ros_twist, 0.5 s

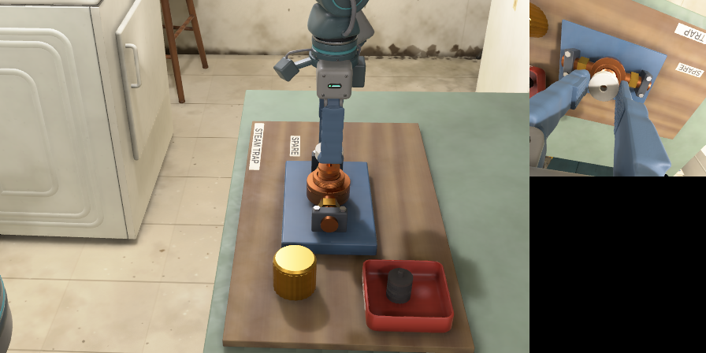R 632 274 130, 0 0 -100, -6 100 0, 41. Base. Camera 643 -634 691, -10 82 -57, 99 11 -2

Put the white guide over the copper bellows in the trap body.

twist: {linear: {x: 0.003, y: -0.001, z: -0.030}, angular: {x: 0.00, y: 0.00, z: 0.00}}
gripper: {position: 0.035}
cmd_vel: {linear: {x: 0.000, y: 0.000}, angular: {z: 0.000}}
